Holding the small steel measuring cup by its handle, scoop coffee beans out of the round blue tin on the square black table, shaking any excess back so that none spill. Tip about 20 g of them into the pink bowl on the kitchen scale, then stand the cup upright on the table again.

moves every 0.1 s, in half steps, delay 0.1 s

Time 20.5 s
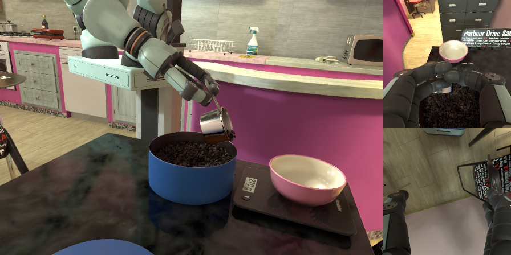C519 R330523436500600500574500433152t500408677i515590678m485590678e346429521 L512531385583553482479500402000t500506656i515499659m485498658e463420446

Lt500502502i500495501m500496502
Lt500503502
Lt500502502
Lt500497499i500501498m500503499
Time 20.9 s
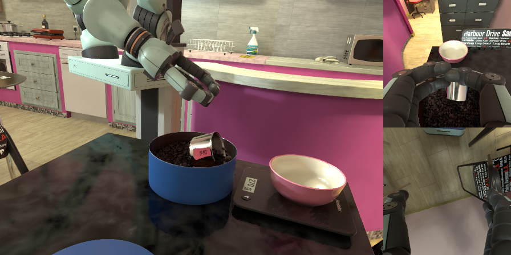C519 R330523436500600500574500433152t500408677i515590678m485590678e346429521 L512531385583553482479500402000t500506657i515497660m485495659e463420446

Lt500493496i500506496m500506497
Li500505496m500505497
L500500500t500497498i500503498m500503499
Lt500499499i500501499m500501499
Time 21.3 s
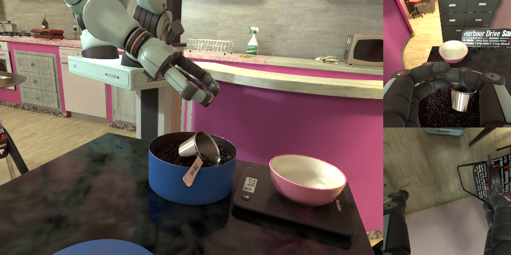C519 R330523436500600500574500433152t500408677i515590678m485590678e346429521 L512531385583553482479500402000t500506657i515496659m485496659e463420446

Lt500501500i500499500m500499500
Lt500502500i500499500m500499500
Lt500502501i500498501m500498501
Li500499500
